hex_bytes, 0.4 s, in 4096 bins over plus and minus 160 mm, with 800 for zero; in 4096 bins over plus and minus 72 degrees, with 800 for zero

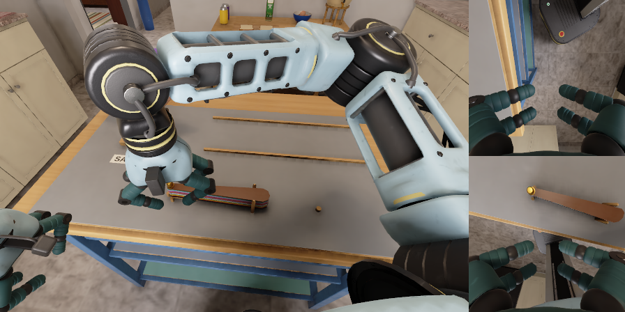R -99 314 190, 0 100 0, 99 0 15, 30, tips 19 -23 109, 19 23 109, -19 22 109, -19 -22 109. L -303 372 99, 0 100 0, -11 0 -99, 28, tips 19 22 109, 19 -22 108, -19 -22 109, -19 23 109. Head -24 48. Camera 459, 0 74 67, 100 0 0

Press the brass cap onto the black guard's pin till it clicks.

done
